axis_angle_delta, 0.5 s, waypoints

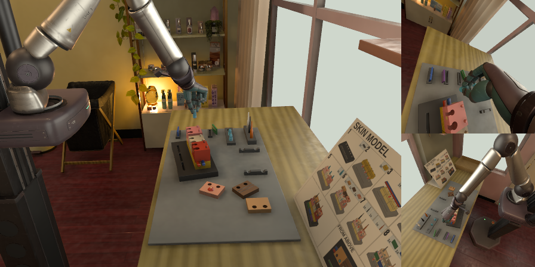R 480 328 163, 2 5 -100, 47 88 5, 2, tips 16 38 124, 24 52 124, 6 57 125, -10 43 56, -22 42 51. Base. Camera 516 -834 615, -1 90 -43, 100 -1 -4

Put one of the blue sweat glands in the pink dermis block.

position: -1.3 -8.6 -0.4; rotation: 0.00 -0.01 1.00 7.7; gripper: 0.0; thumb: 0.1 1.1 -0.4; index: -0.1 -0.5 -0.1; middle: 0.0 -0.7 -0.3; ring: 0.0 0.0 0.0; little: 0.1 -0.1 0.1
base: 0.0 0.0 0.0
